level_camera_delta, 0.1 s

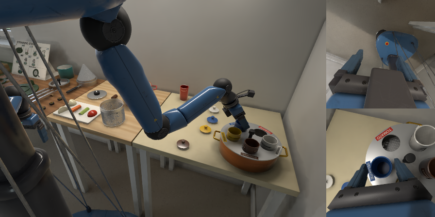R 372 507 698, 57 82 6, 10 0 -99, 73. L -587 564 636, 0 100 0, 100 0 -5, 94. Base. Camera 627, 0 53 85, 100 -1 0

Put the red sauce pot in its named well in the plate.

R494464512500498500500 B500500500
